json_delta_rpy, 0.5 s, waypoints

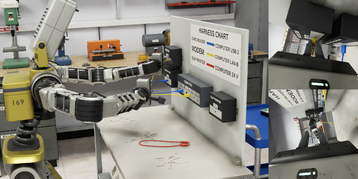R 480 -127 1090, 53 85 0, 0 0 -100, 31. L 695 303 1113, 64 77 0, 1 0 -100, 12. Base. Camera -10 -1727 1514, 25 94 -25, 96 -26 -4

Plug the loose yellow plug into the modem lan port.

{"right": {"position": {"x": -0.5, "y": 0.0, "z": 0.2}}, "left": {"position": {"x": -1.9, "y": 0.2, "z": 0.0}, "rotation": {"roll": 0.0, "pitch": 0.0, "yaw": 0.5}, "grip": 0.33}, "base": {"forward": -0.4, "left": -0.1, "turn_left": 0.0}}
